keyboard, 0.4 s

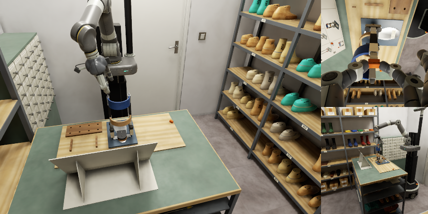R -255 495 920, 23 97 10, -27 -4 96, 19, tips 0 -23 175, 30 94 176, 0 19 177, -30 95 177. Base. Camera 858, 2 55 84, 100 -4 0

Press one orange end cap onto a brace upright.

> f10 x15 thumb 0 1 -1 middle 0 -3 -2
